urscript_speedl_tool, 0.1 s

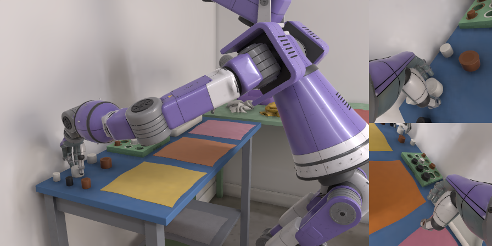R 79 361 1449, 0 100 0, -100 0 -5, 50, tips 15 14 124, 23 79 125, 6 79 125, -10 40 66. L -369 455 1081, 0 100 0, 57 0 -82, 54, tips 15 -12 124, 24 -81 125, 6 -82 125, -10 -40 66. Base. Camera 484, -1 27 96, 100 2 0

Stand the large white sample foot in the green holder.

speedl(in_tool([0.000, 0.000, 0.000, 0.00, 0.00, 0.00]), a=5) # right
rq_move(123) # right
set_thumb([0.000, 0.000, 0.000]) # right
set_index([0.000, 0.000, 0.000]) # right
set_middle([0.000, 0.000, 0.000]) # right
set_ring([0.000, 0.000, 0.000]) # right
speedl(in_tool([0.000, 0.000, 0.000, 0.00, 0.00, 0.00]), a=5) # left
rq_move(115) # left
set_thumb([0.000, -0.032, 0.000]) # left
set_index([0.000, 0.026, 0.000]) # left
set_middle([0.000, 0.026, 0.000]) # left
set_ring([0.000, 0.000, 0.000]) # left
set_base([0.000, 0.000, 0.00])
